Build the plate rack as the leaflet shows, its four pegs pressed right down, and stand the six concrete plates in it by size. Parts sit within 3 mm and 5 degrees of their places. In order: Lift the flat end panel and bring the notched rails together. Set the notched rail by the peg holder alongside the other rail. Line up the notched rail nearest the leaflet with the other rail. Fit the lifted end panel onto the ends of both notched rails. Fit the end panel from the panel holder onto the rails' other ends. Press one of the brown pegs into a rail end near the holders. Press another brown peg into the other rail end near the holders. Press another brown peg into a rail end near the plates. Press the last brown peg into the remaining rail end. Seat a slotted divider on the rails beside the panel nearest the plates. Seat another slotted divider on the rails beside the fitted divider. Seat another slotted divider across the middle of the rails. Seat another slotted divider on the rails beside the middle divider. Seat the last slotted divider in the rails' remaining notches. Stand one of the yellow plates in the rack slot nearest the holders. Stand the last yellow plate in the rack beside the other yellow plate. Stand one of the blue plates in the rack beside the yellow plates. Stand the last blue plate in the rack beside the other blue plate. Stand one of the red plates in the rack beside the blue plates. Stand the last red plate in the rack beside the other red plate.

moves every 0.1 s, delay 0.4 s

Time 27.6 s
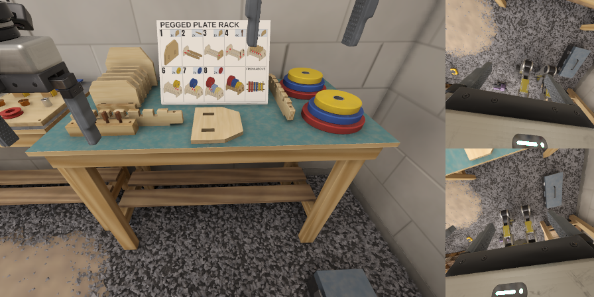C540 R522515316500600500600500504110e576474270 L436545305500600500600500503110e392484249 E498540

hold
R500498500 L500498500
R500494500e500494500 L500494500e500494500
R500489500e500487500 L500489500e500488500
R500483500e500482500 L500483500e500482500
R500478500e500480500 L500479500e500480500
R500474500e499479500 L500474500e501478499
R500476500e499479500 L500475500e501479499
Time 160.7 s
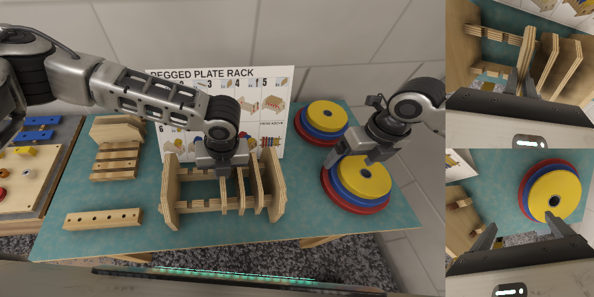C556 R579613312500600500600500508100e622547255 L498619306500600500600500508012e429542309 E504556

hold
hold
L500507500
L500513500
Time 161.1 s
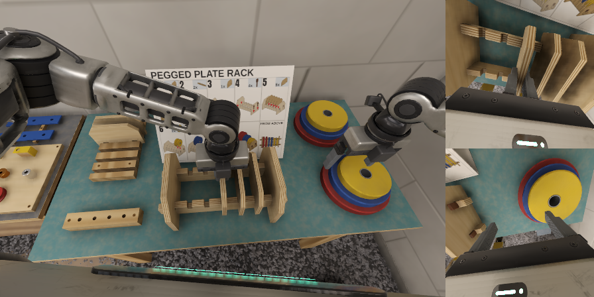C556 R579613312500600500600500508100e622547255 L498620306500600500600500508012e429543309 E504556

L500510500
L500503500500499500513
hold
hold
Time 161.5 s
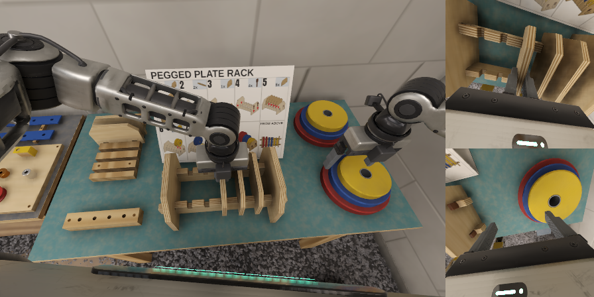C556 R579613312500600500600500508100e622547255 L498623306500600500600500508012e430544309 E504556

hold
hold
hold
L500485500
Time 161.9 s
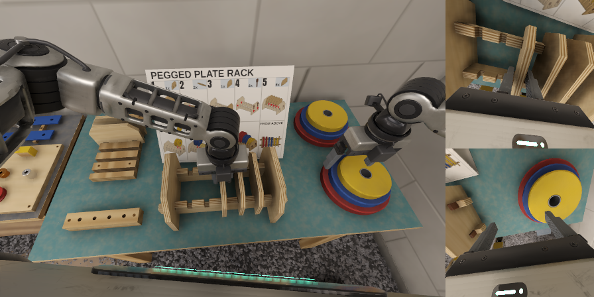C556 R579613312500600500600500508100e622547255 L498624306500600500600500509025e430545309 E504556

L498470501500501500500
L488466506500506500500
L477471512500512500500
L469478516500516500500e470477494
L465484518500517500500e467482490
Re499502500 L463490519500518500500e467488488
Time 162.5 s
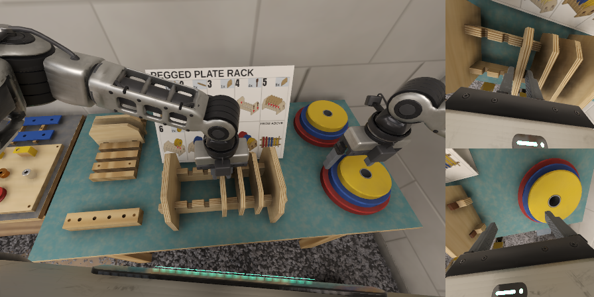C556 R579613312500600500600500508100e622547255 L494613307500600500600500503025e426539309 E504556

L462494519500519501500
L462497520500519501500
L462498520500518500500
L462501520500518500500
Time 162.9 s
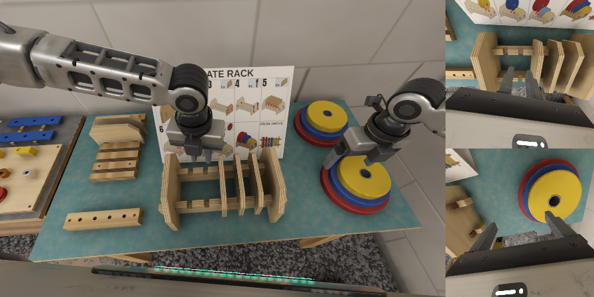C556 R579613312500600500600500508100e622547255 L478607315500600501597500476025e412532305 E504556

L462502521500519500500
L461502521500519501500
L461502520500519501500
L461503520500519500500e485496487
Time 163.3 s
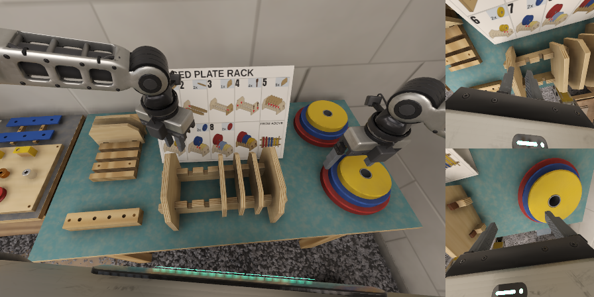C556 R579613312500600500600500508100e622547255 L464606323501600500588500453025e399530297 E504556

L461503520500518500500
L462503520501518501500
L462505520501519501500
L463507520500519500500
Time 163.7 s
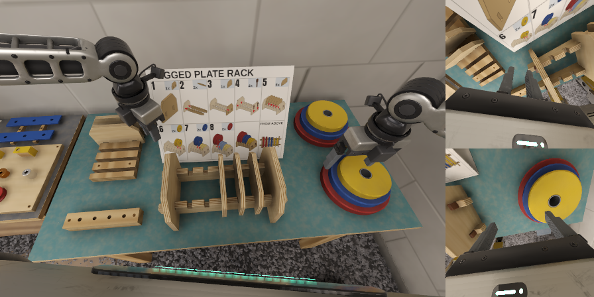C556 R579613312500600500600500508100e622547255 L444607333501600500569500428025e391529291 E504556

L464510519500519500500
L464512519500519500500
L465515519501519501500
L467518518501518501500e504506504
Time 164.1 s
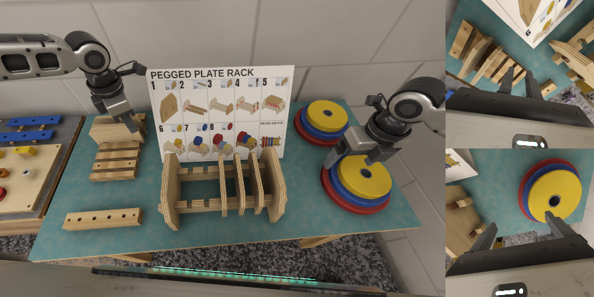C556 R579613312500600500600500508100e622547255 L430609341500600500549500413025e388530287 E504556

L469519516500517500500
L475515513500514500500
L483511509501510500500
L491506505501505501500
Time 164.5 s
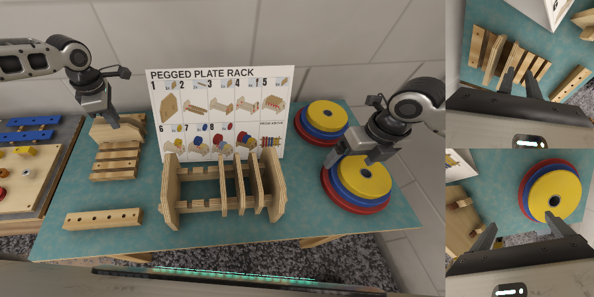C556 R579613312500600500600500508100e622547255 L412616349500600500520500402025e388533287 E504556

L497502501
L500500500500500500500
hold
hold
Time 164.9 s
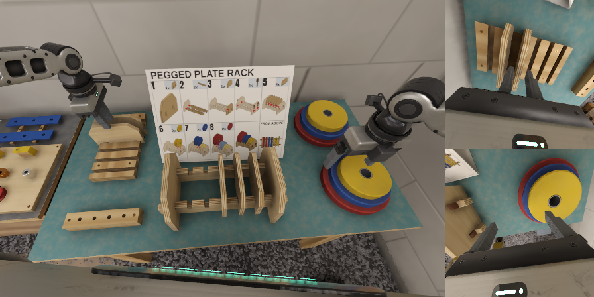C556 R579613312500600500600500508100e622547255 L406621353500600500508500400025e390536289 E504556

hold
L500511499
L500522499
L500525499
L500521500
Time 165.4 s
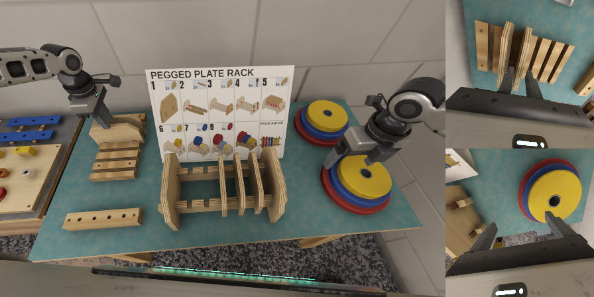C556 R579613312500600500600500508100e622547255 L406621353500600500508500400025e390536289 E504556

L500512500
hold
hold
L500500500500500501475
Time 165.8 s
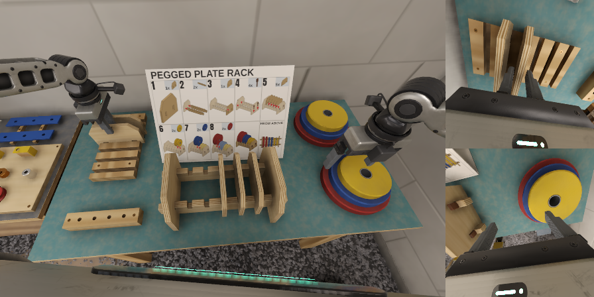C556 R579613312500600500600500508100e622547255 L406629352500600500508500400025e392541290 E504556

L500500500
L500500500500500500500
hold
L500500500
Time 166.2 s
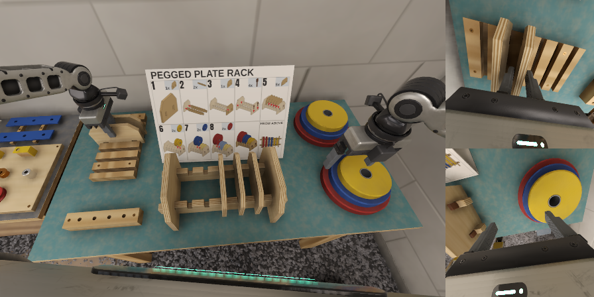C556 R579613312500600500600500508100e622547255 L406631352500600500508500400025e393542290 E504556

hold
hold
hold
hold
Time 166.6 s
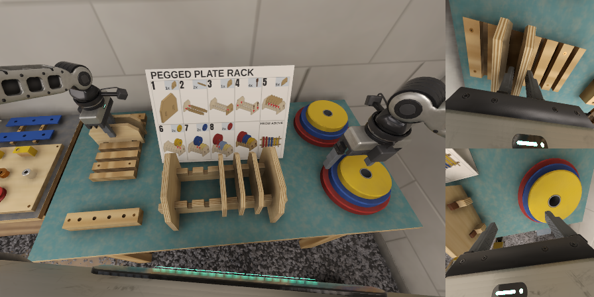C556 R579613312500600500600500508100e622547255 L406631352500600500508500400012e393542290 E504556

hold
L500486500
L501471500500499500500e492483496
L504460498500496500500e490479495
L508456495500492500500e488478490
L513453492500488500500e489479491
L517452490499485499500e491480492
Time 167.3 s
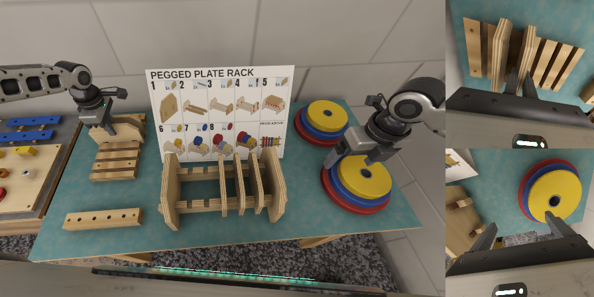C556 R579613312500600500600500508100e622547255 L406625352500600500509500400012e391538289 E504556

L518452489499483500500e493483492
L519452489500483500500e494482492
L521455487499483500500e497483495
L523458486499482499500e499484497
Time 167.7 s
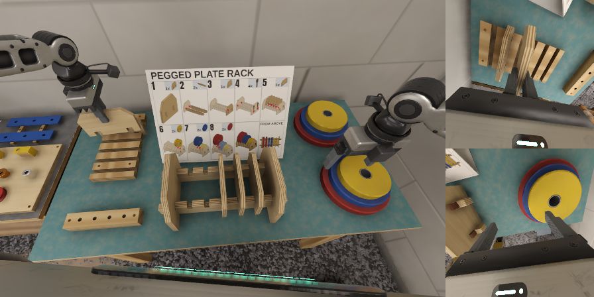C556 R579613312500600500600500508100e622547255 L410608350499600501523501403012e386529285 E504556

L528466484499482499500
L533475481500482500500
L539486477500482500500
L543495474499483500500
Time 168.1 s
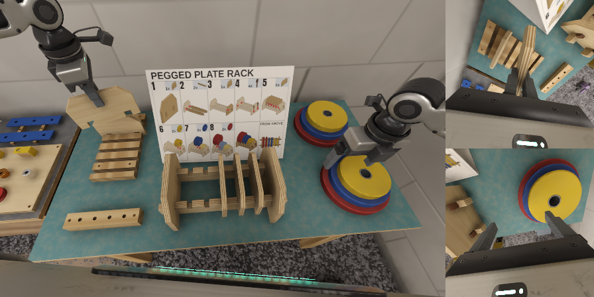C556 R579613312500600500600500508100e622547255 L419587345499600500547500412012e384521282 E504556

L545500473499483500500
L545502473500483499500e514494514
L545502473500483499500
L544503473500483500500
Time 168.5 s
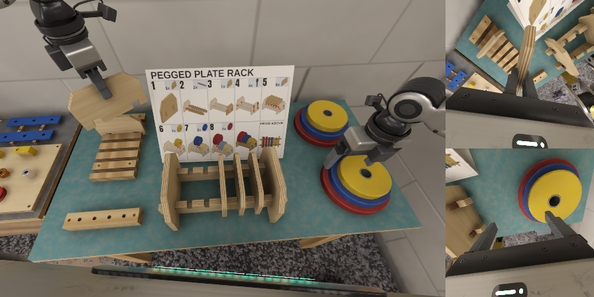C556 R579613312500600500600500508100e622547255 L435578335499600500569501428012e386518284 E504556

L543507474499482500500
L542512475499482499500
L538521478500482499500e525504520
L533530480500482500500e528506520
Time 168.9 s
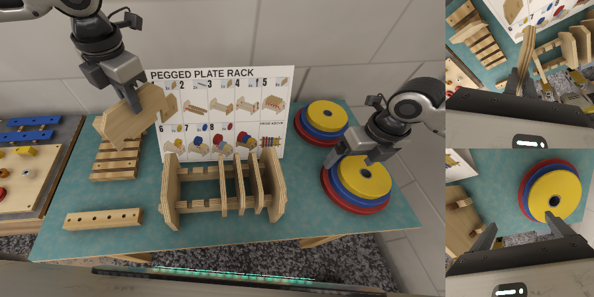C556 R579613312500600500600500508100e622547255 L454579324499600500585501448012e393516291 E504556

L528538483500482500500
L524542485500482499500
L521541487500483499500
L519538488500485500500
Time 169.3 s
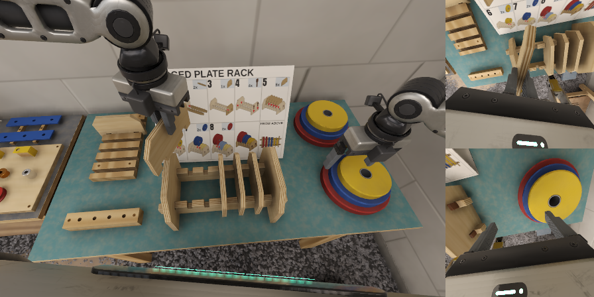C556 R579613312500600500600500508100e622547255 L474588312499600500597501476012e405518300 E504556

L515530491500489500500
L511521494500492499500
L505510497
L501503499500499500500
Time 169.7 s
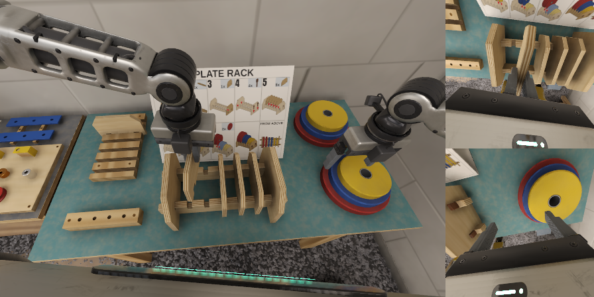C556 R579613312500600500600500508100e622547255 L484606306499600499600501501012e416528306 E504556

hold
hold
hold
L499502500
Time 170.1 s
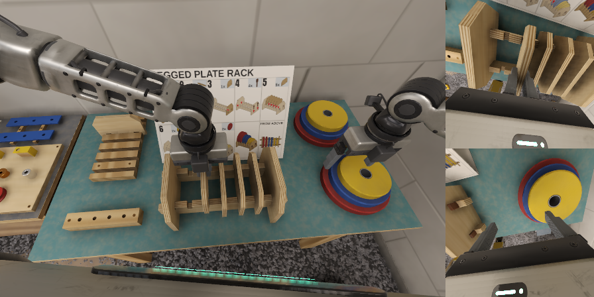C556 R579613312500600500600500508100e622547255 L487612304500600499600500508012e419532307 E504556

L499506500
L499512500
L500515500e504505501
L500513500
L500508500
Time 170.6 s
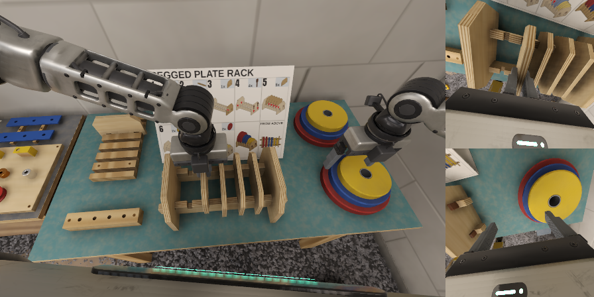C556 R579613312500600500600500508100e622547255 L486613305500600499600500508012e419533307 E504556

L500506500
L500505500
L500504499
hold
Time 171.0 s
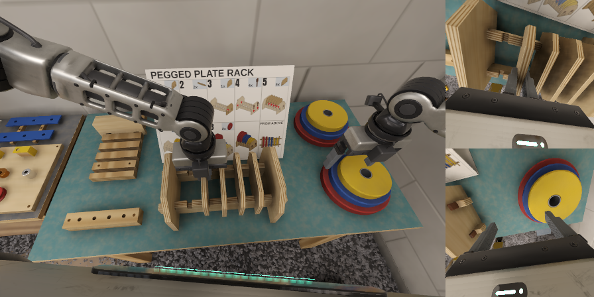C556 R579613312500600500600500508100e622547255 L486619305500600499600500508012e420535308 E504556

hold
hold
L500507500
L500513500
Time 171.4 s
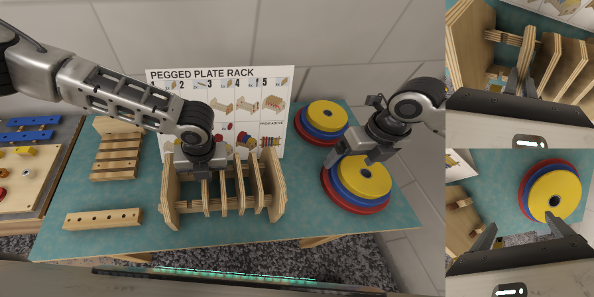C556 R579613312500600500600500508100e622547255 L486620304500600499600500508012e420536308 E504556

L500510500
L500503500500500500513
hold
hold
hold
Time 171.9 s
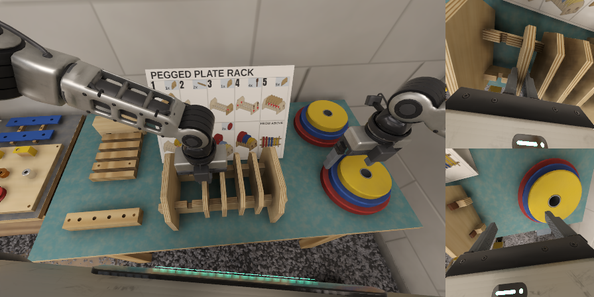C556 R579613312500600500600500508100e622547255 L486624304500600499600500508012e421538308 E504556

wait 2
L500485500
L498471501500501500500
L490467508500505500500
L480470514500511500500
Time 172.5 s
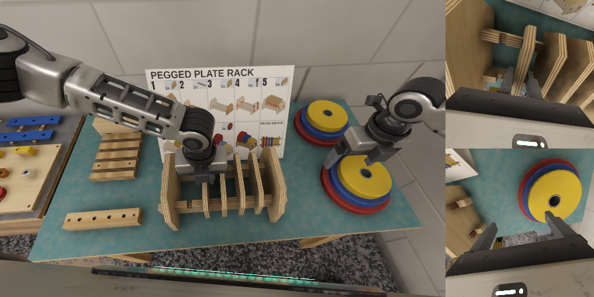C556 R579613312500600500600500508100e622547255 L486624304500600499600500508025e421539308 E504556

L473477519500515500500e473479490
L469484522500517500500e474484487
L467490524500518500500e475490486
L466494524500519501500e477494486
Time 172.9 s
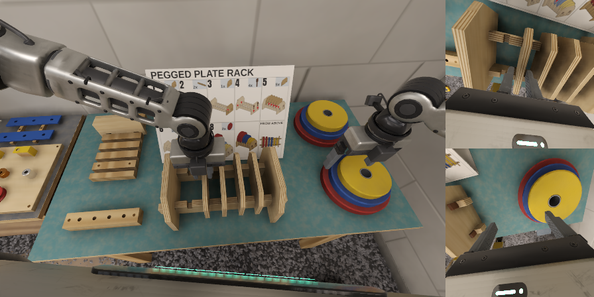C556 R579613312500600500600500508100e622547255 L483612307500600500600500503025e414530306 E504556

L466497525500519501500e478494486
L466499524500518500500
L466500525500518500500
L466502525500519500500
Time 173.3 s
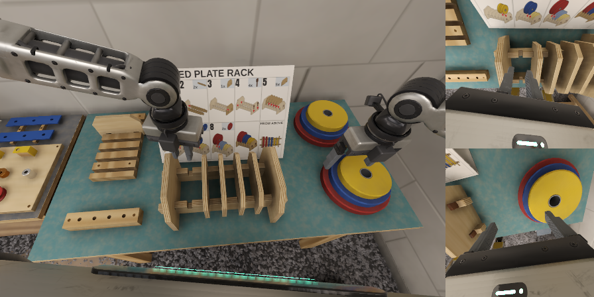C556 R579613312500600500600500508100e622547255 L468606318500600500596500473025e403525300 E504556

L466503524500519500500
L466503524501519500500
L465502525501519501500
L465502525500518501500e495499495
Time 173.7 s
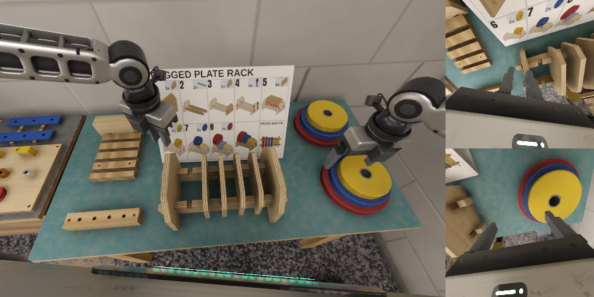C556 R579613312500600500600500508100e622547255 L452606329500600499585499447025e395525294 E504556

L466504525500518500500
L467505525501519500500
L467507523501519500500
L467509523500518500500
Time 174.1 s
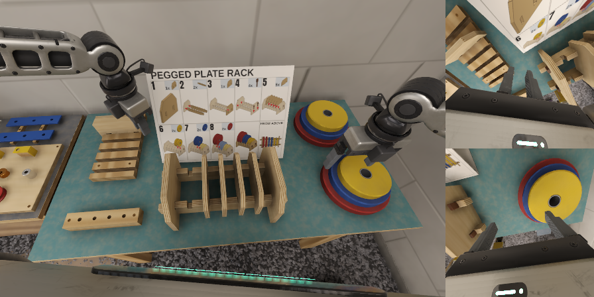C556 R579613312500600500600500508100e622547255 L437607339500600499567500426025e391526290 E504556

L468512523500518500500
L470516522501519501500
L471518522501519501500
L472518520500517500500
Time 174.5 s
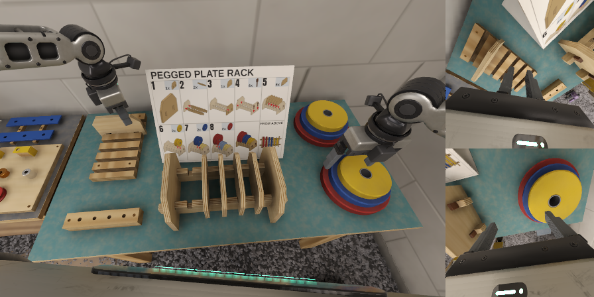C556 R579613312500600500600500508100e622547255 L422610350501600499544499410025e391529290 E504556

L478516516500514500500
L485512511501510500500
L492506506501505500500
hold
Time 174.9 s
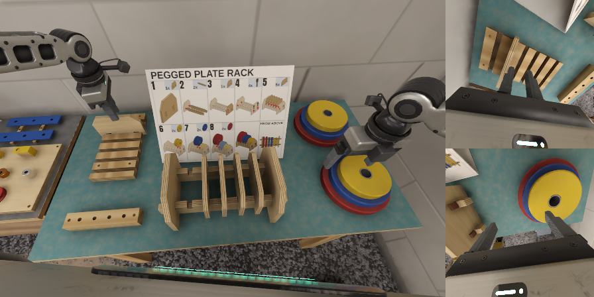C556 R579613312500600500600500508100e622547255 L410616358500600500521500402025e395535294 E504556

hold
L500500500500500501500
hold
hold
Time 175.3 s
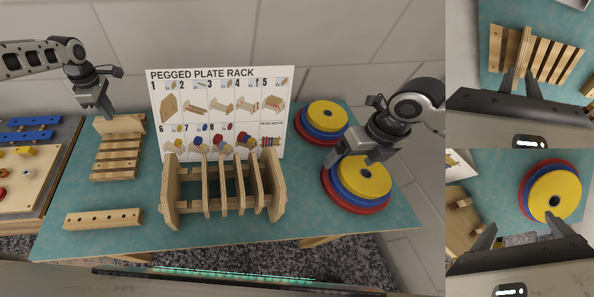C556 R579613312500600500600500508100e622547255 L405621362501600500509500400025e398538296 E504556

L501511500e505502503
L501522501501501500500
L501525501
L500520500
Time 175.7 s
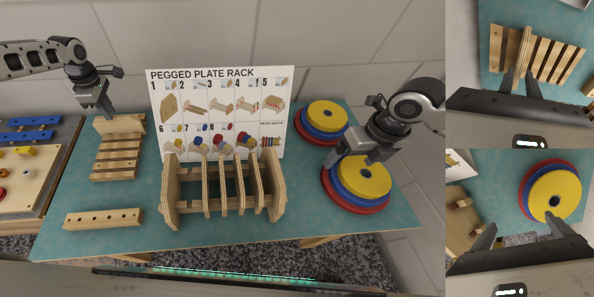C556 R579613312500600500600500508100e622547255 L405621362500600500509500400025e398538296 E504556

L500511500500500500500
L500504500
hold
hold
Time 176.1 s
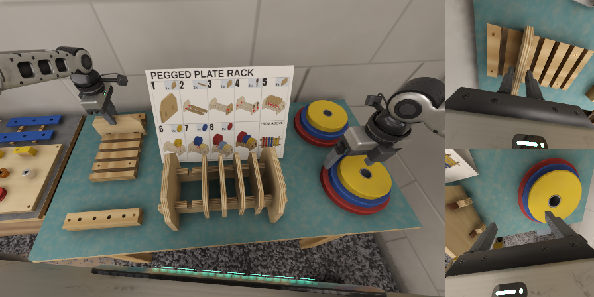C556 R579613312500600500600500508100e622547255 L405629362500600500508500400025e402543297 E504556

L500500500500500500475
hold
hold
hold
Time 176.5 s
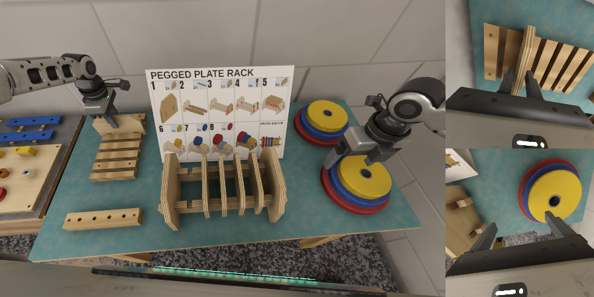C556 R579613312500600500600500508100e622547255 L405631362500600500508500400025e403544298 E504556

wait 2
R512502495500502500496 L500486500
R526503489500503500490 L501472499500499500500
R537504483500504500500 L506463493500496500500
R542506481500505500494 L512462485500492500500
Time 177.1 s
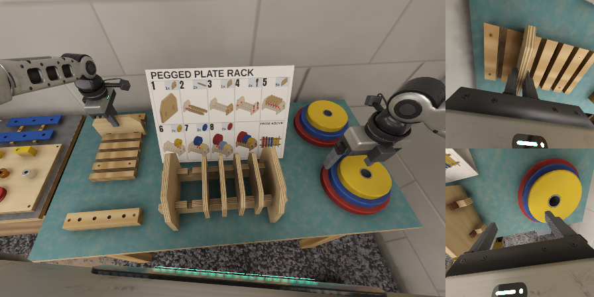C556 R579613312500600500600500508100e622547255 L405631362500600500508500400012e403544297 E504556

R545506481500505500500 L518463477500487500500e477472484
R545506481500505500494 L522465471499484499500e478474482
R545506481500506499500 L524466468499483499500e482479482
R545506481499506499494 L525467468499483500500
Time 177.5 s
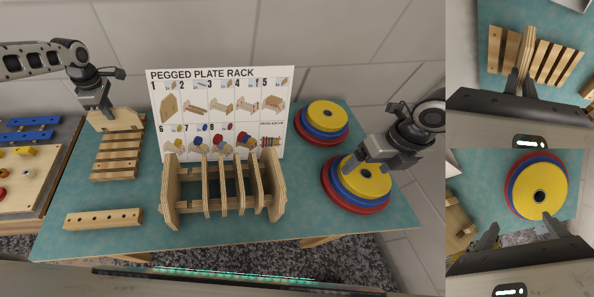C556 R594615306500600500600500502084e626541244 L408617359499600501514501401012e395535293 E504556

R543505481500505500500 L525467469499483500500
R540505482500504500500 L526467469499483499500
R532504486500504500500 L528469468499482499500
R522503491500503500500 L531474468499482500500
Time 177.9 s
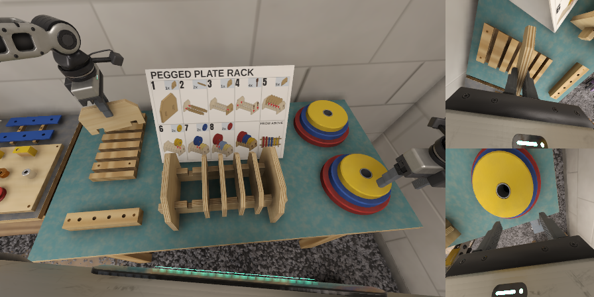C556 R616618297500600500600500493072e628533233 L419600344499600501541501409012e386524285 E504556

R512501495 L535480468499482500500
R504500499500500499497 L538485468499482499500e504491504
R500500500 L540491469499483499500e508490509
L542495469500483500500e512491514
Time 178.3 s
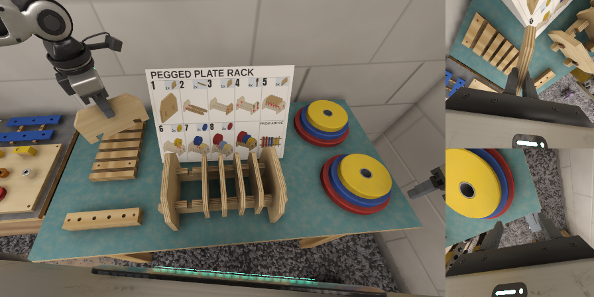C556 R628619291500600500599500488072e629529228 L432587330499600500564501423012e383520280 E504556

L542496469500483500500e517492518
L542496470500482499500e521490520
L541498471499482499500e524492522
L539501472499482500500
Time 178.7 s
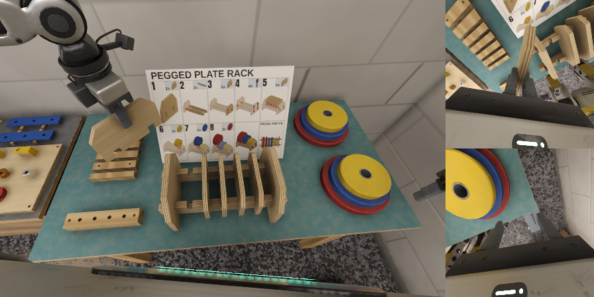C556 R629619291501600500599499488069e629529228 L448584318499600500580501440012e386517283 E504556

L534509477499482500500
L527519484500482499500
L518530493500482499500
L511539499500483499500
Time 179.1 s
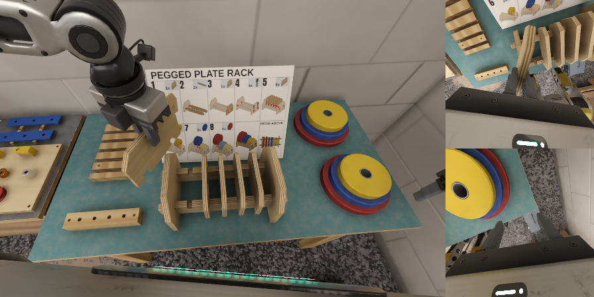C556 R629619291501600500599499488069e629529228 L467584304499600500594501466012e396513293 E504556

L505543504500484500500e510522510
L502542506500485500500e508522507
L501533505500488500500e507518505
L500522503500492500500
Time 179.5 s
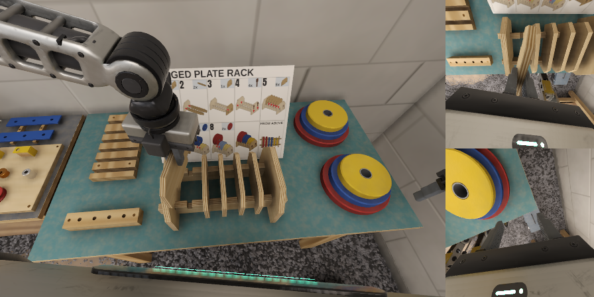C556 R629619291501600500599499488069e629529228 L474596301500600500599500489012e406519301 E504556

L499511502
hold
hold
hold
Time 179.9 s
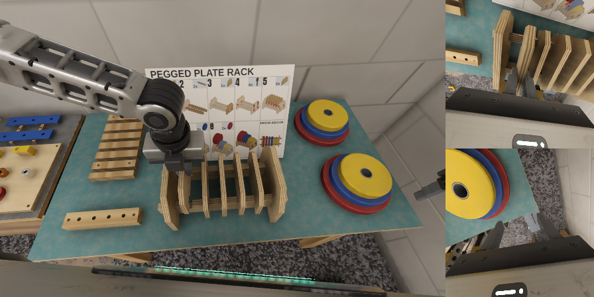C556 R629619291501600500599499488069e629529228 L475611303500600499600500508012e409526303 E504556

hold
L501502500
L501506500
L501512500
L500515500
L500513500
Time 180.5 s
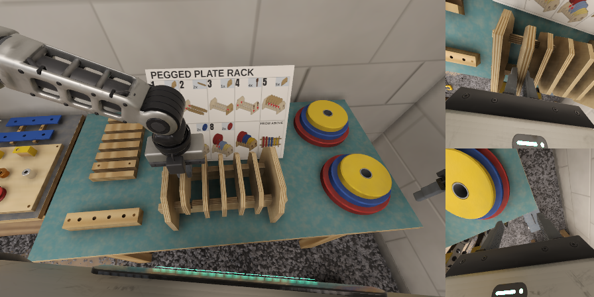C556 R629619291501600500599499488069e629529228 L475612304500600499600500508012e409527303 E504556

L500509500
L500506500
L500505500
hold
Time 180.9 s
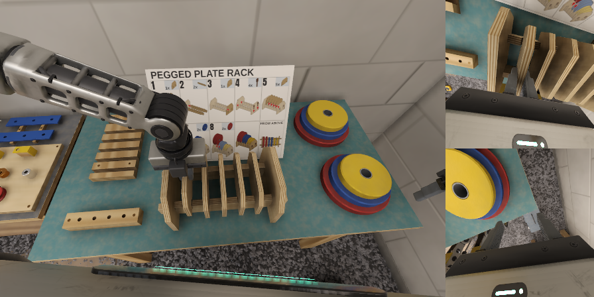C556 R629619291501600500599499488069e629529228 L475617304500600499600500508012e410531304 E504556

hold
hold
L500507500
L500514500
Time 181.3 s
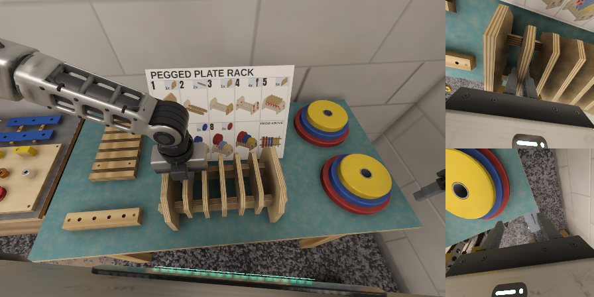C556 R629619291501600500599499488069e629529228 L475620304500600499600500508012e411532304 E504556

L500511500
L500504500500499500513
hold
hold
